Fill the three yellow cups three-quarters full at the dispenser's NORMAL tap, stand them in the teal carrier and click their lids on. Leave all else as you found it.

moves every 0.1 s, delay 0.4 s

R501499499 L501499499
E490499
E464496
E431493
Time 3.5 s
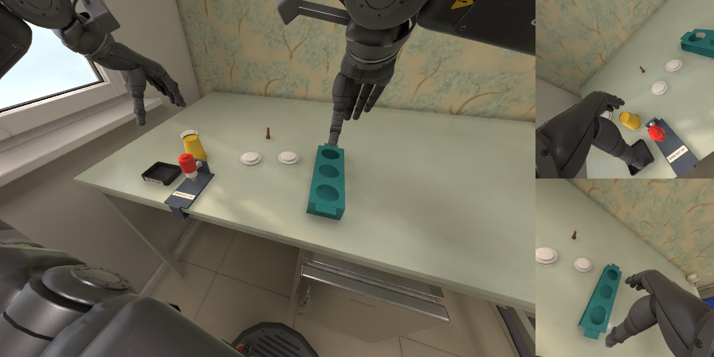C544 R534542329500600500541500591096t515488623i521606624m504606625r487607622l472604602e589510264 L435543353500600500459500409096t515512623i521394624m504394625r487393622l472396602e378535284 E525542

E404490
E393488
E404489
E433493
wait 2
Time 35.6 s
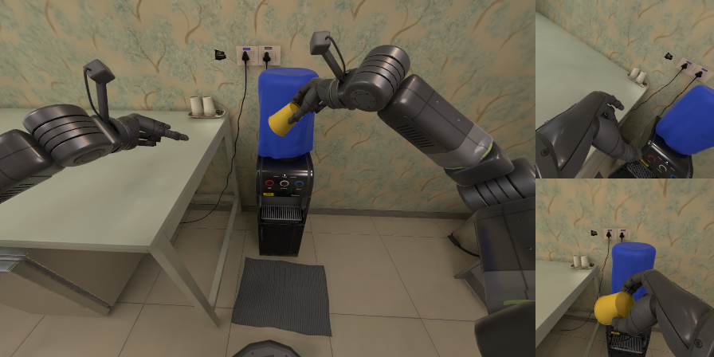C540 R517543368443574535521472594046t515515625i524576625m506576625r491540562l478539556e603555303 L436553359558550564574500433056t515502625i515405625m506456575r490459566l479461560e372553260 E492538

B500467512
B500458515
B500451518
B500445520
R501499499 L501499499 B500440522
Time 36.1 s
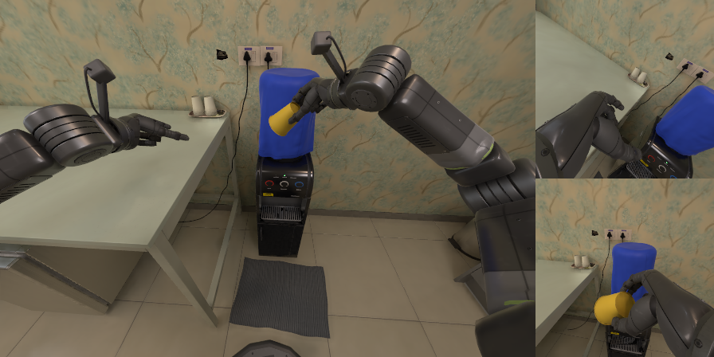C540 R518543368444575535521472594046t515515625i524576625m506576625r491540562l478539556e607555303 L437553359558550564574500433056t515502625i515405625m506456575r490459566l479461560e376553260 E492538

B500437523
B501434525
B501433525
B501433525
B501434524
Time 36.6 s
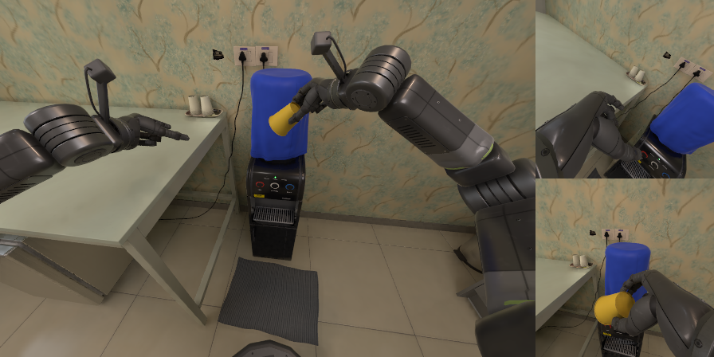C540 R517543368443575535521472594046t515515625i524576625m506576625r491540562l478539556e607555304 L437553359558550564574500433056t515502625i515405625m506456575r490459566l479461560e376553259 E492538

B501437523
B500441522
B500445520
B500452518
B500459515
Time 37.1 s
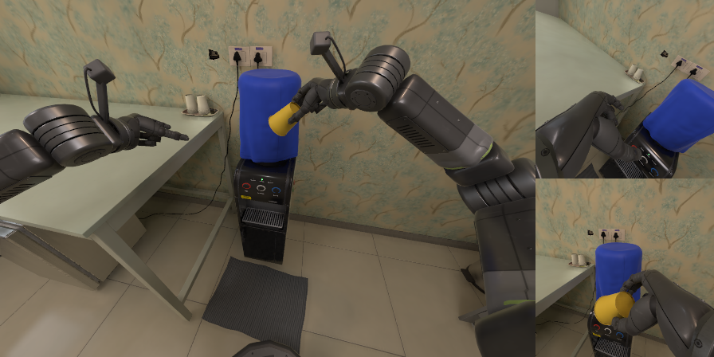C540 R517543368443574535521472594046t515515625i524576625m506576625r491540562l478539556e605555304 L437553359558550564574500433056t515502625i515405625m506456574r490459566l479461560e375553259 E492538

B500466513
B500475509
B500484506
B500493503
hold
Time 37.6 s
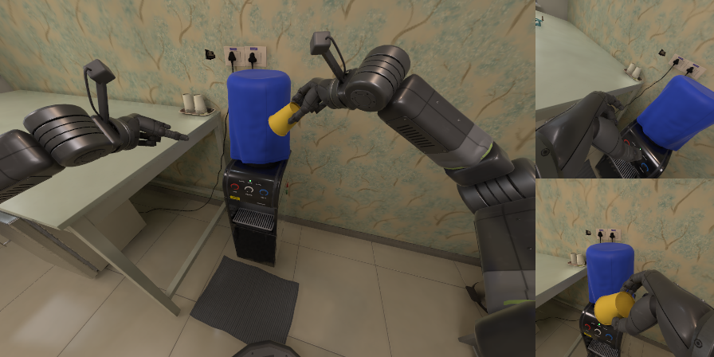C540 R517543368443574535521472594046t515515625i524576625m506576625r491540562l478539556e603555303 L436553359558550564574500433056t515502625i515405625m506456575r490459566l479461560e372553259 E492538

hold
hold
hold
hold
R502500499 L502500499
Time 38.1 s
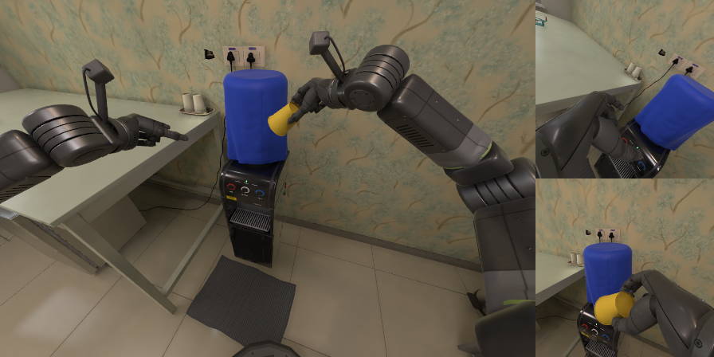C540 R517543368443574535521472594046t515515625i524576625m506576625r491540562l478539556e603555303 L436553358558550564574500433056t515502625i515405625m506456575r490459566l479461560e372553259 E492538

R500504499e497510503 L500504499e501512503
R499509499e495520506 L499509499e502524506
R499516500e493529508 L499516500e502533508
R500519500e493532508 L500519500e502537508
R500524500e494535508 L501523500500500500500e502540508
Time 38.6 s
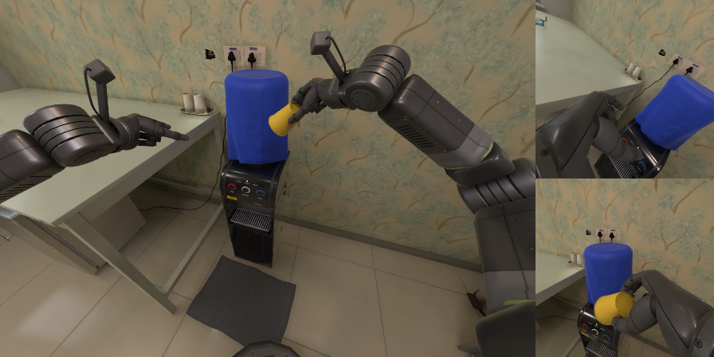C540 R517543368443574535521472594046t515515625i524576625m506576625r491540562l478539556e603556303 L437553358558550564574500433056t515502625i515405625m506456575r490459566l479461560e372554260 E492538

R500528499500500500500e495538507 L501528499e502542508
R500529499e496537507 L501529499e501541507
R500525499e496534508 L500526500500500500500e501538507
R500523500e496531508 L500523500e501535508
R500522500499500500500e496530508 L500522500e501533508
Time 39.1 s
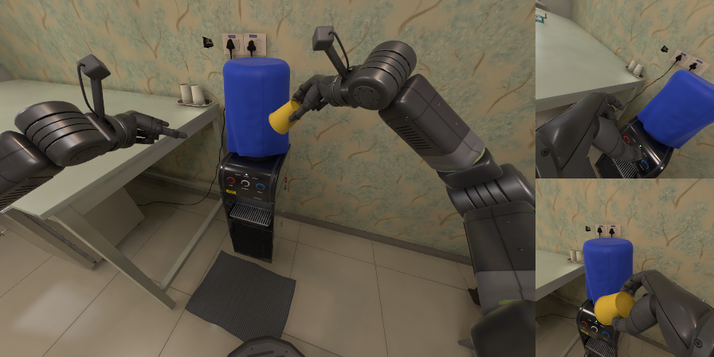C542 R517543365443574535521472594046t515515625i524576625m506576625r491540562l478539556e601560303 L437553356558550564574500433056t515502625i515405625m506456574r490459566l479461560e373560260 E492538

R500522499e496529508 L501522499e501532508
R500520499e496527508 L501520499500500500500e500530508
R500521499e497529508 L500522499e500531508
R501521500e497529509 L500522499e500532509
R500523499e496531510 L500523499e501534510
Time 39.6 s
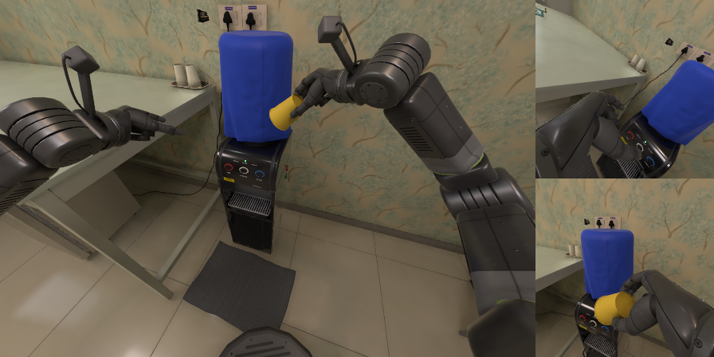C544 R518544360443575534521473594046t515515625i524576625m506576625r491540562l478539556e600565301 L438554350558551564574499433056t515502625i515405625m506456575r490459566l479461560e375567258 E492538

R500523499e496531510 L501522500e501534511
R500522499e495530511 L501521500e501532511
R501520499e496529511 L501520499500500500500e501532511
R500521499e495529512 L500521499e501532511
R500521499e495529512 L500521499e501533512
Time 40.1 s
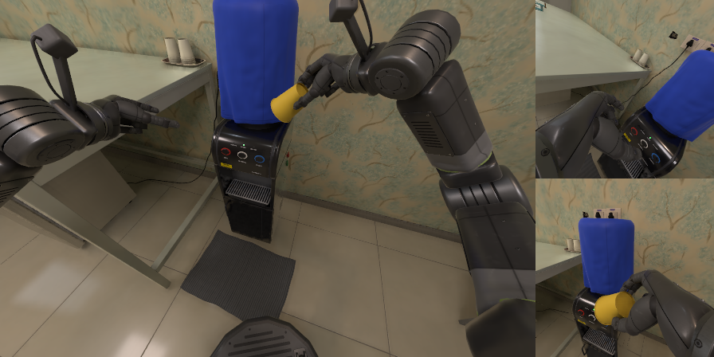C548 R519541352443575534521473594046t515515625i524576625m506576625r491540562l478539556e599566298 L439552343558551564575499433056t515502625i515405625m506456574r490459566l479461560e376570255 E492538

R500522499e494530513 L500522499e502534513
R500520499e494529513 L501521499e502534514
R500520498e494528514 L501519498e502533515
R501520498e493529515 L501519498e503535516
R501519497e492530516 L500519497e504537518
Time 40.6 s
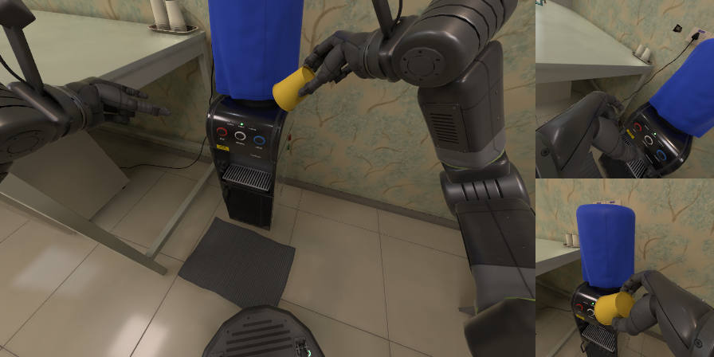C552 R521538344444575534521473594046t515515625i524576625m506576625r491540562l478539556e598565295 L440548334558551564574499433056t515502625i515405625m506456575r490459566l479461560e378571252 E492538

R500515498e490526517 L500516498e506534520
R500510497501500500500e489521518 L501510497501500500500e506529522
R501504497e491514513 L501503497e507520517
R501499496501500500500e494507506 L501499497e506512510
L501496497501500500500
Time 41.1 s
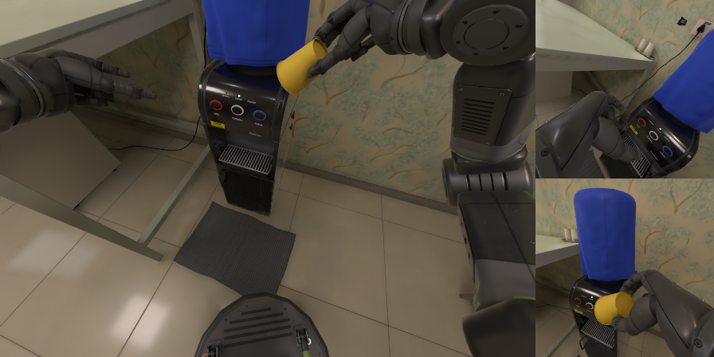C557 R523531333444575535522473594046t515515625i524576625m506576625r491540562l478539556e596562292 L442541324558551564574499433056t515502625i515405625m506456575r490459566l479461560e381571250 E492538

R500499497
hold
hold
R497504501500500503500 L503503502498500496500
R494508501500500507500 L506506502496499492500
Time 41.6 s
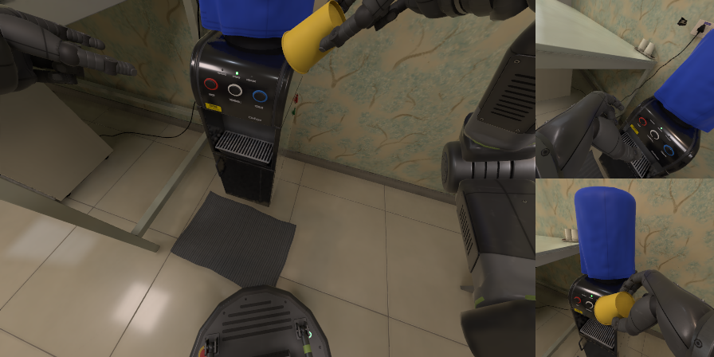C559 R524525327444574536522472593046t515515625i524576625m506576625r491540562l478539556e594558291 L443535319558550564574500433056t515502625i515405625m506456575r490459566l479461560e383569251 E492538

R491513502500500511500 L510509502493499487500
R488516503500500514500 L513511503491498484500
R486518503500500515500 L514513504490498483500
R485519503500501516500 L514514504490498482500
R485520503500501517500 L514513503491498482500
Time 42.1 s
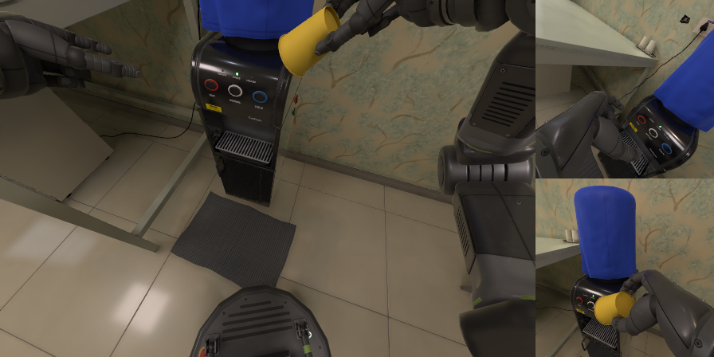C559 R522527328439571536524473593046t515515625i524576625m506576625r491540562l478539556e594563290 L444537319561548563574492434056t515502625i515405625m506456575r490459566l479461560e385571253 E492538

R484520503500500517500 L514513503491498482500
R485519503500500517500 L514513503491498482500
R485519504500500516500 L514513504490498482500
R484519503500501516500 L515513504490498482500
R484520503500501517500 L515513504490498482500
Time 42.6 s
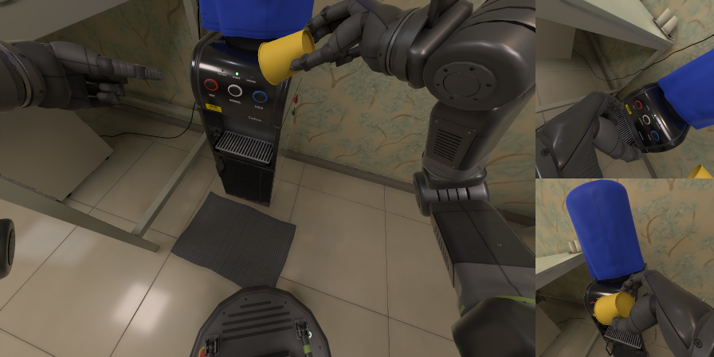C559 R514536330423553536531481593046t515515625i524576625m506576625r491540562l478539556e591580286 L452543321572537558569460440056t515502625i515405625m506456575r490459566l479461560e392578257 E492538

R484520503500501517500 L514513503491498482500
R484520503500500517500 L514513503491498482500
R484519503500500516500e483532476 L515514503491497482500
R484520503500500517500e481531474 L515513503490497482500
R484520503500501517500e478530473 L515513503490498482500e515518497
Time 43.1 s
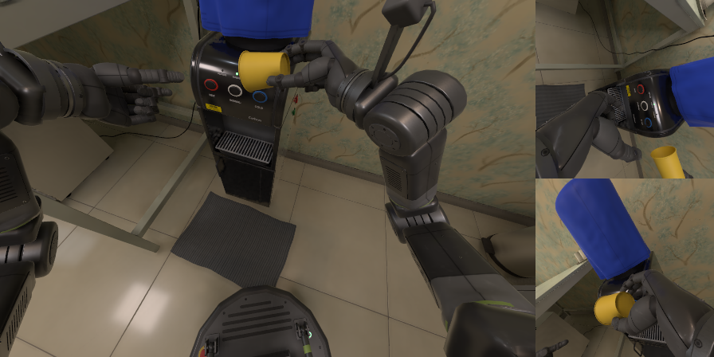C559 R506544332412532536535489593046t515515625i524576625m506576625r491540562l478539556e586595279 L458549323579524556556434450056t515502625i515405625m506456575r490459566l479461560e399585258 E492538

R483520503500501516500e475528471 L515513503491498482500e515517495
R484518503500501515500 L515513503491498483500
R486516502500500514500 L514512502491498484500
R490513502500500511500e483514480 L511509502493499487500
R492509501500500508500e491508488 L508507501495499490500
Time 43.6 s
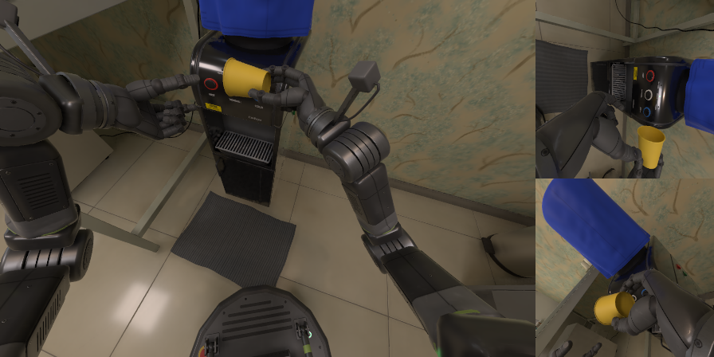C559 R497554334407503537537501593046t515515625i524576625m506576625r491540562l478539556e574613263 L466556325582506557531411466056t515502625i515405625m506456575r490459566l479461560e408596257 E492538

R496504500e497503495 L505503500
Re499501498 L502501499499500498500
L501499499
hold
hold
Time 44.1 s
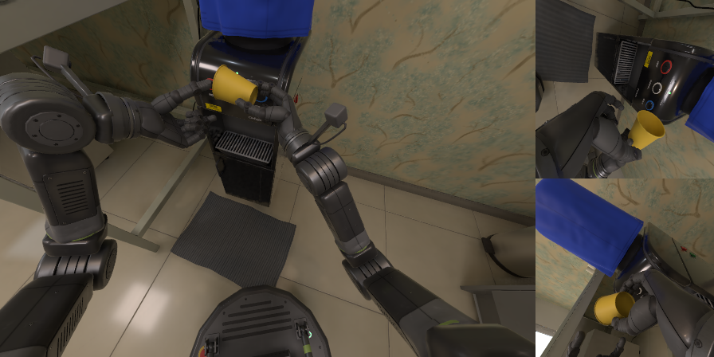C559 R492560335408486537536508593046t515515625i524576625m506576625r491540562l478539556e567620255 L472561327581495559510403478056t515502625i515405625m506456575r490459566l479461560e414602255 E492538

hold
hold
R499498500
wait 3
L504497508t500499500i500503501
L507496518500501499500i500505501m500500499
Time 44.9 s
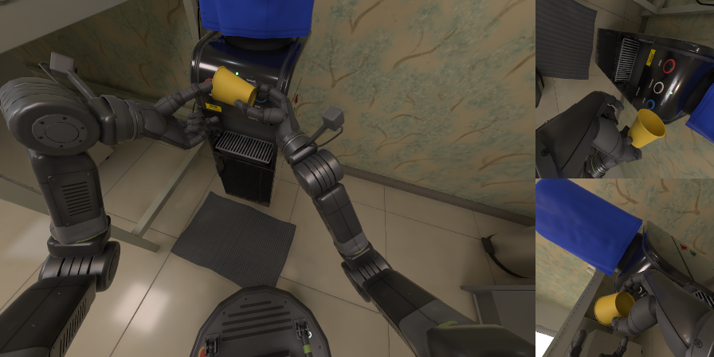C559 R491560335408485537536508593046t515515625i524576625m506576625r491540562l478539556e567620255 L472561327581494559509403478056t515502625i515405625m506456575r490459566l479461560e415602255 E492538

L510495524t500497501i500505501m500500498r500500498l500499498
L510496523t499500500i500499500m500501500r500501500l501500500
L509495519t500497500i500501500m500500499r500500499l500500499
L507495515500500500500t500498500m500500498r500500498l500500499
L505496509m500500497l500499498
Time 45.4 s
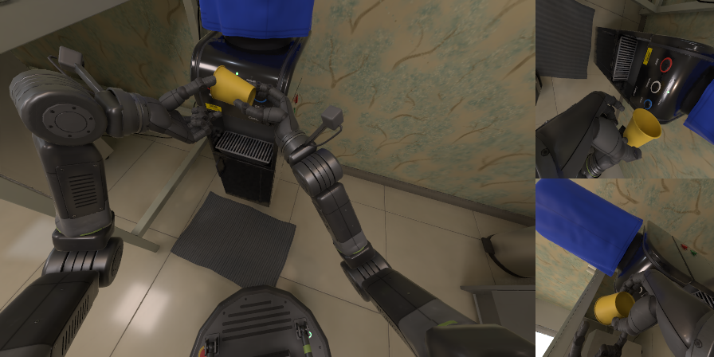C559 R491560335408486537536509593046t515515625i524576625m506576625r491540562l478539556e567620255 L474560333581494558508403478053t515500625i515409626m506456574r490459566l478461559e417600258 E492538

Lt500501499i500499499m500500502r500500501l500500501
Lt500499500i500501500m500500502
Li500502500m501500500r499500500l501500500
Lt500501500i500498500m500500501r500500501l500500501
Lr500500501
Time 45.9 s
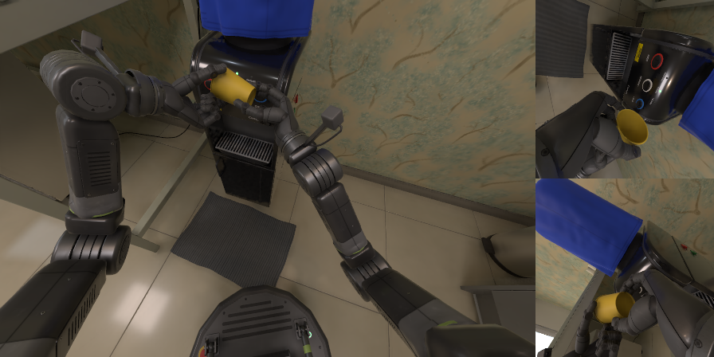C559 R491560335408486537536509593046t515515625i524576625m506576625r491540562l478539556e567620255 L477559340581494558508403478050t515498625i515410626m506456572r490460564l479460557e420597262 E492538

hold
L499499499m500500501
hold
hold
hold
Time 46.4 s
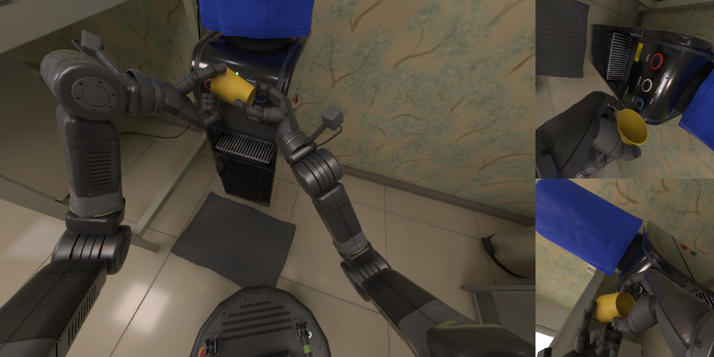C559 R491560335408486537536509593046t515515625i524576625m506576625r491540562l478539556e567620255 L477559340581494558508403478052t515499625i515408626m506456574r490460566l478461559e420597262 E492538

Lt500496500i500505500
hold
Li500505500
Lt500496500i500505500
Li500505500
Lt500501500i500505500
Li500505500
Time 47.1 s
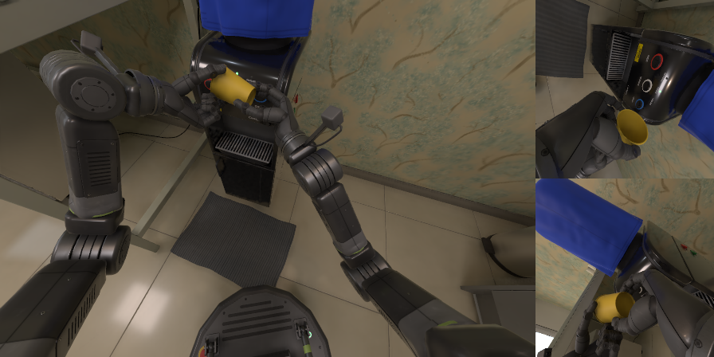C559 R491560335408486537536509593046t515515625i524576625m506576625r491540562l478539556e567620255 L477559340581494558508403478047t515496625i515412625m506456574r490460566l478461560e420597262 E492538

Li500505500
Li500505500
Li500501500
Lt500496500i500503500m500500498r500500498l501500499
Lt500495500m500500497r500500497l501500497
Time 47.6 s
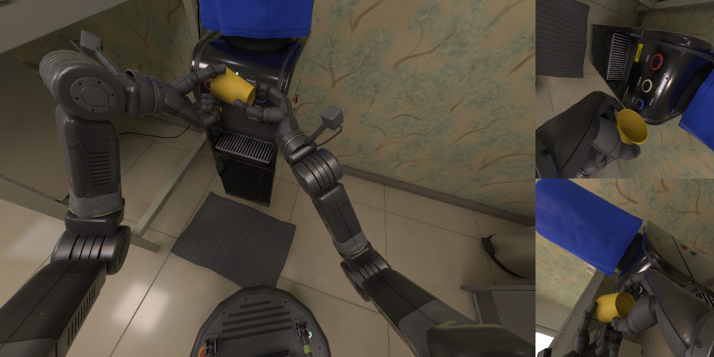C559 R491560335408486537536509593046t515515625i524576625m506576625r491540562l478539556e567620255 L477559340581494558508403478044t515496625i515419625m506456574r490460566l478461560e420597262 E492538

Li500504500
Lt500496500i500505499m500500497r500500497
Lt500496500m500500497l500499498
Lm500500497r500499498
Li500504500
Ri499498500
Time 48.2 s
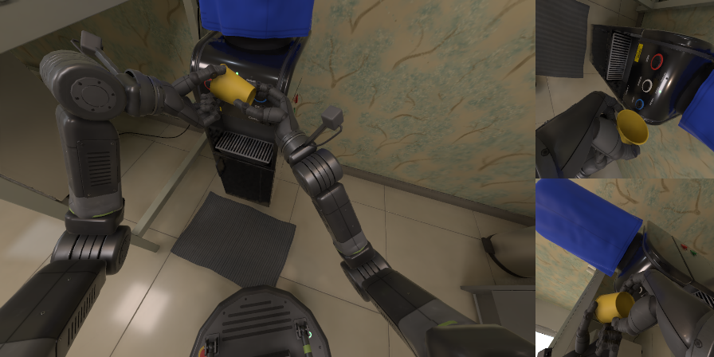C559 R491560335408486537536509593046t515515625i524576625m506576625r491540562l478539556e567620255 L477559340581494558508403478041t515495624i515421625m506456571r490460563l479461557e420597262 E492538

Rt500501500i500499500m500499500
Rt500499500i500501500m500501500
Rt500499500m500502500
Rt500498500i500502500m500503500
Rt500497500i500503500m500503500
Rt500494500i500506500m500506500r500500501 Lt500495500i500505500
Rt500491499i500510500m500510500r500500502l500500502
Rm500509500
Rr500500502
Rt500499500r500500502l500500502
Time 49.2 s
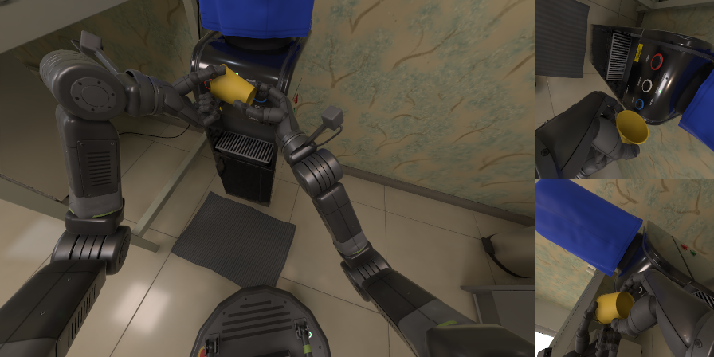C559 R491560335408486537536509593053t515512625i524579625m506579625r491540562l478539556e567620255 L477559340581494558508403478040t515494624i515422625m506456568r490459561l479460555e420597262 E492538

hold
R502499498
R510500495
R519502491r500500501
R527504488501501499500e529500486
R527505488501501497500 L501500500
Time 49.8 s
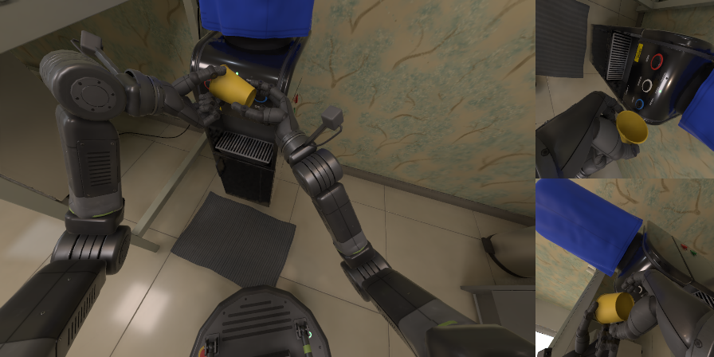C559 R491560335408486537536509593070t515504624i524589625m506589625r491540565l478539559e567620255 L477559340581494558508403478039t515494624i515423626m506456568r490459561l479460555e420597262 E492538

R517504494503502492500 L500505501502500503500
R503502501505503486500 L499512501503500506500
R493501507507503482500 L497520502505501510500
R489501508507503481500 L497525503507501513500
R488501509507504481500 L497528504508501515500
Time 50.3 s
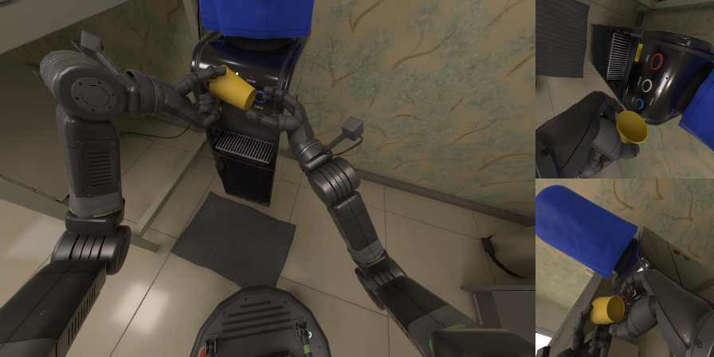C559 R501562331408488538537507592070t515504624i524589625m506589625r491540566l478539560e578620250 L477559340581494558508403478039t515493624i515423626m506456568r490459561l479460555e420598262 E492538

R487501508507504481500e498489521 L497528504508500516500
R487501508507504481500e498488522 L497529504508500516500
R488501509507504481500 L497529504507501516500t500494500i501506499
R488501509507504481500 L498530504507501515500
R487500508508504481500 L497529504508501515500
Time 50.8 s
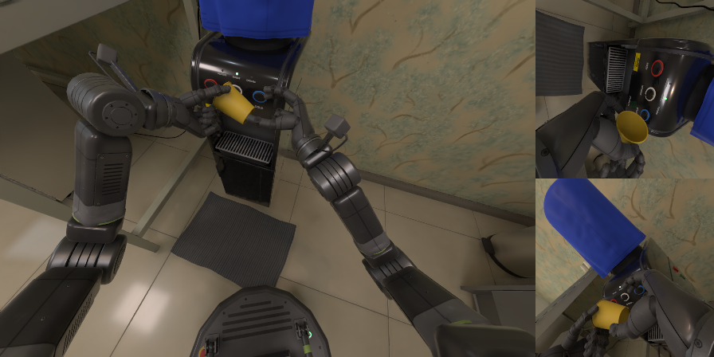C559 R498564335411511543542484590070t515504624i524589625m506589625r491540566l478539560e579615259 L476571342582504557527409468039t515493624i515423626m506456568r490459561l479460555e416601257 E492538

R487501508507504482500 L497530504508500516500e493505490
R487501508507504481500 L497529504508500516500e493504491
R487501508507503481500 L498529504508500516500
R487501508507503481500 L498530503507501515500
R487501508507504482500e491487516 L498529504507501515500
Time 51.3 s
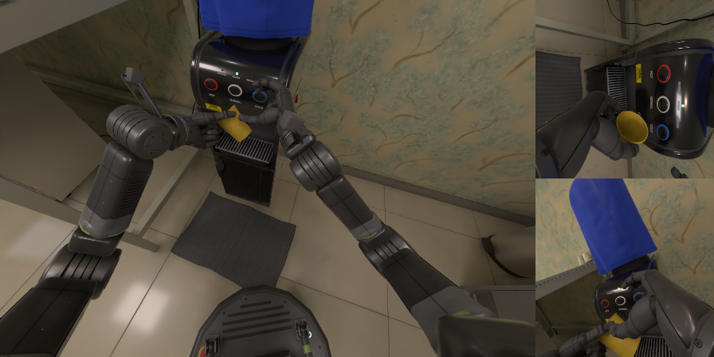C559 R492566340421532552538460583070t515504624i524589625m506589625r491540566l478539560e576610268 L474587344580519557549424457038t514493624i515424625m506456568r490459561l479460555e413604252 E492538

R487502508507504482500 L498529504508501515500
R487502508507504481500 L498529504508500516500
R487502508507504481500 L499531503508500516500e501507492
R486502508507504481500 L499530504508500516500
R487503509507504481500 L498530504508501515500
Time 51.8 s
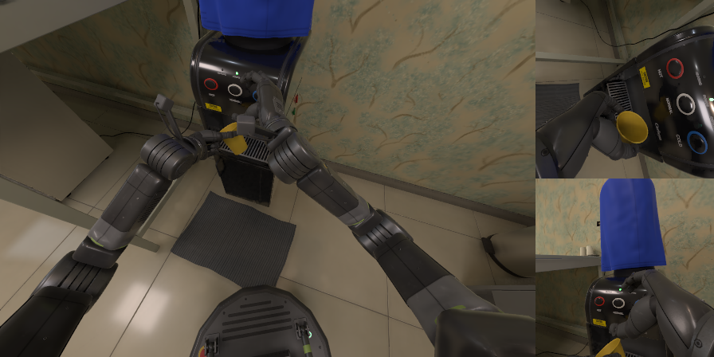C559 R486568345438548562527440575070t515504624i524589625m506589625r491540566l478539560e571603276 L473602347574532559566446447037t514493624i515424625m506456568r490459561l479460555e412607247 E492538

R486502508507503481500e488486513 L498530504508501516500
R487502508507503482500e489486512 L498529503507500515500
R487502508507504482500e487486511 L499528503507500515500
R487503508506504483500 L499526503507500513500
R490502506505503486500 L499520503506500511500
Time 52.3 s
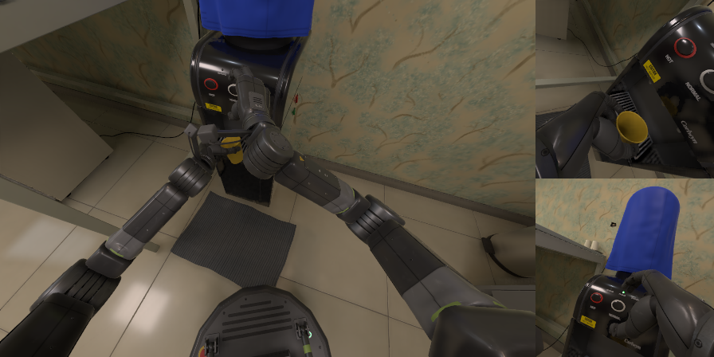C559 R480570350460557572509425565070t515504624i524589625m506589625r491540566l478539560e565598282 L472618349564543564576473441037t514492624i515425625m506456568r490459561l479460555e413610243 E492538

R493501504504502490500 L499515501504500508500
R497500501502501495500 L500506501
R499499500501500498500
L500499499500500500500
L500498499
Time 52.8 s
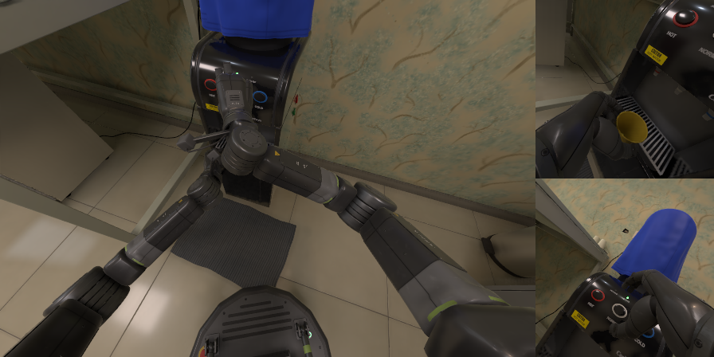C559 R475572354481558579490418557070t515504624i524589625m506589625r491540566l478539560e559593287 L471632351554549568579498439037t514492624i515425625m506456568r490459561l479460555e417614240 E492538

hold
Lt501495500i500504500m500501499
hold
hold
hold
Lm500501499
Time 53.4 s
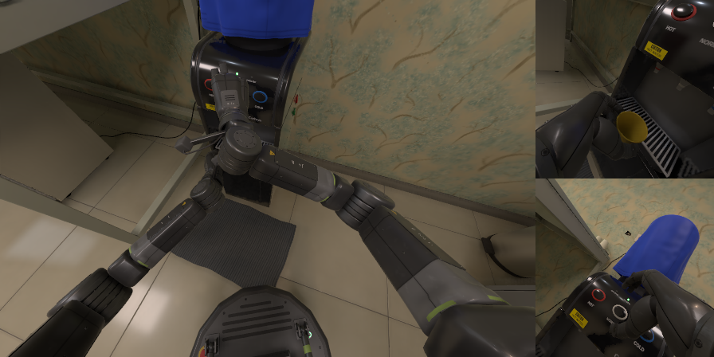C559 R474572355483557580488418556070t515504624i524589625m506589625r491540566l478539560e559592287 L470633351553550569579500439037t514492624i515425625m506456568r490459561l479460555e418614240 E492538

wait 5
Rt505503501i500504500m500501500
Rt529518500i500514498m500511501r499499506l501499501
Rt552543488i501532490m500532498r498508533l500499514
Rt552566469i502542480m499547490r493549553l493522540
Rt522577455i502534481m498546481r493594533l481565537
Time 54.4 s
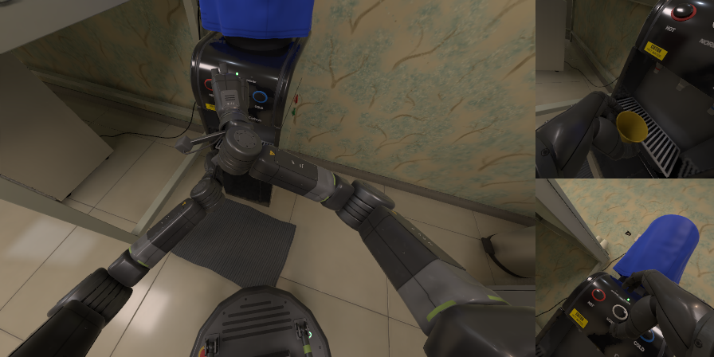C559 R474572355483557580488418556070t515504624i524589625m506589625r491540566l478539560e559592287 L470633351553550569579500439036t515492624i515424626m506458567r490459561l479460555e418614240 E492538

Rt492563459i501520486m498533479r494597499l480578515
Rt482537475i500509492m499517486l486560491
Rt492511492i499501499m500506495l496523488
Rt497495505i494479516m499483512r500496503l500504496
Rt494480512i490445527m499429519r502456521l503480510
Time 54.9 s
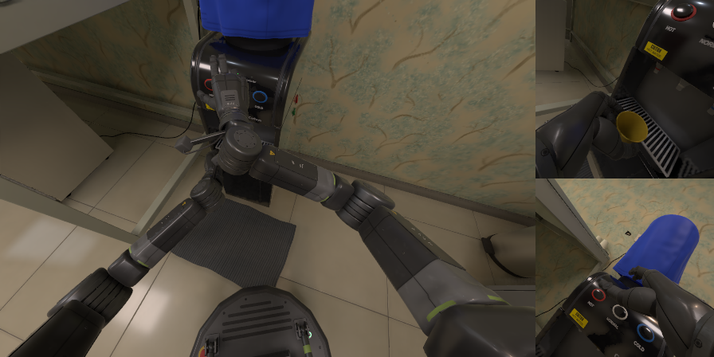C559 R474572355483557580488418556044t575579590i526634606m505640613r483605621l468576605e559592287 L470633351553550569579500439036t515492624i515424626m506458567r490459561l479460555e418614240 E492538

Rt482467513i493420521m501399487r505411505l511440506
Rt471457504i497433508m502415460r507409466l517426479
Rt469461494i500461498m503459456r506441449l514444462
Rt479474493r503481462l509479462
Rt488487495i500494498m500498493l504497484
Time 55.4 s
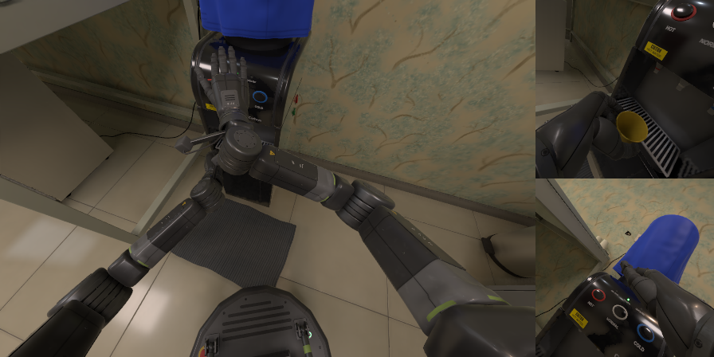C559 R474572355483557580488418556001t556591585i518606624m503608625r484618616l461606598e559592287 L470633351553550569579500439036t515492624i515424626m506458567r490459561l479460555e418614240 E492538

Rt496497498i501494498m500500494r500500494l501500494
R501499500t497497498l500500497 L502499505
R502501503 L506499515e508495515
R504502507 L510498526
R506504511 L512497533
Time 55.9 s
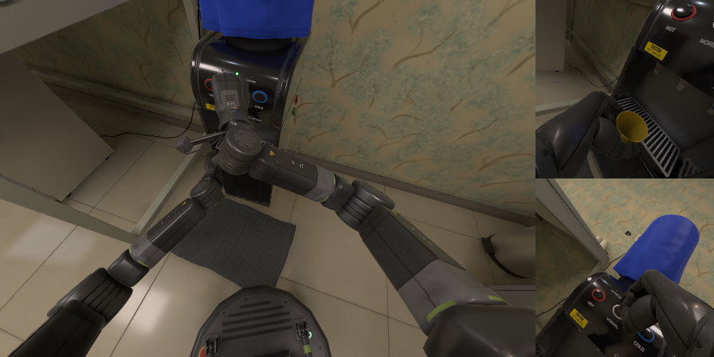C559 R474572355483557580488418556000t523546581i517551625m506543578r490540570l478538562e559592287 L470633351553550569579500439036t515492624i515424626m506458567r490459561l479460555e418614240 E492538

R506504513 L513498536
R506504513 L513497537
R506504513 L513498538e528482531
R505503511 L513497538e529479532
R504503509 L512498534
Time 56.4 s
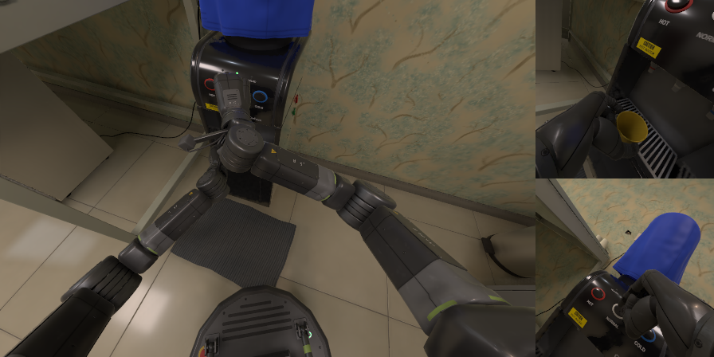C559 R475574358483557580488418556000t521544580i517548624m506544574r490540566l478538560e560592287 L474633362553550569579500439036t515492624i515424626m506458567r490459561l479460555e425611250 E492538

R503502506500499500500 L510498526
R502500504 L506498517
L503498507500500501500
hold
hold
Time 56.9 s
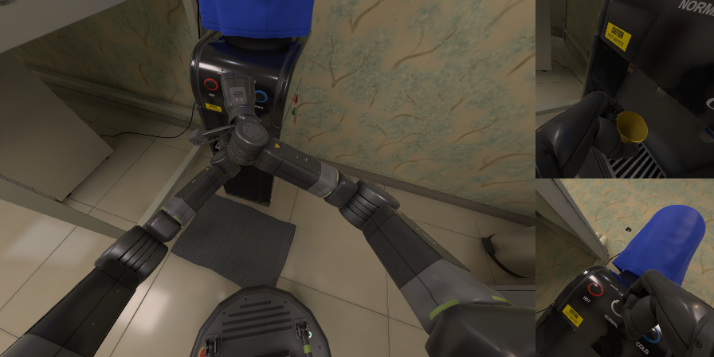C559 R477576364483557580488418556000t521544580i517548624m506544574r490540566l478538560e561592287 L480633380553550569579500439036t515492624i515424626m506458567r490459561l479460555e439602263 E492538

L500498499
R500499499
R501500501
R502501503
R502501505e501497502
R502501505e501496502
R502500504
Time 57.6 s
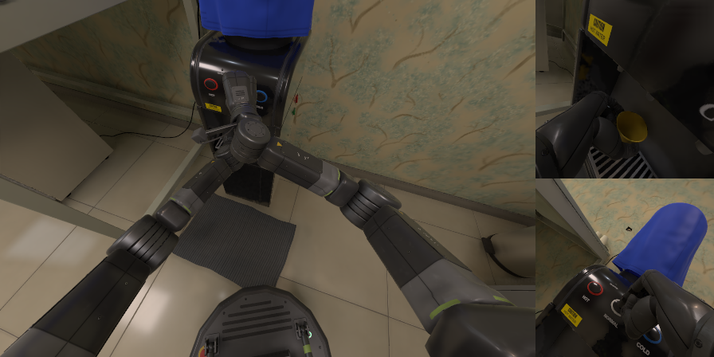C559 R478576365482557580488418556000t521544580i517548624m506544574r490540566l478538560e562592287 L481633383553550568579501439036t515492624i515424626m506458567r490459561l479460555e441600265 E492538

R502501504
R502501505
R502502506i499503501
R502502506i499503501
R503503506i499503501
